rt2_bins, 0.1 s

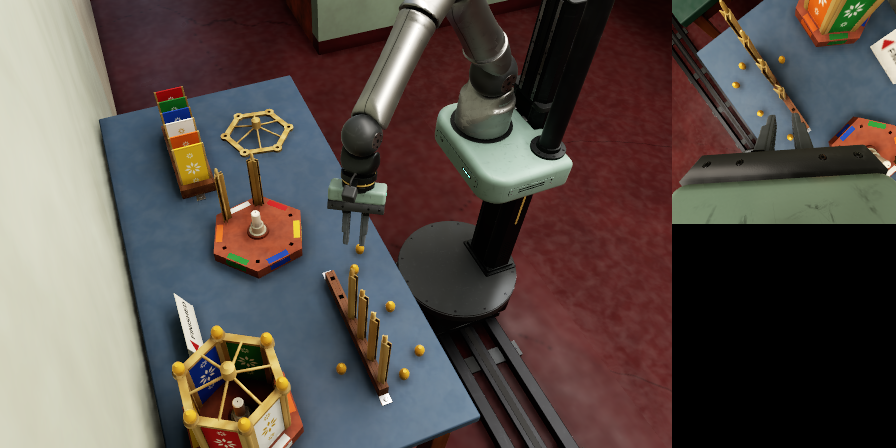R 541 319 246, 17 29 -94, 87 -50 0, 22. Camera 852 1023 1202, -23 -60 -76, -93 36 0

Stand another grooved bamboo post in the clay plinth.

0 128 128 128 128 128 128 205
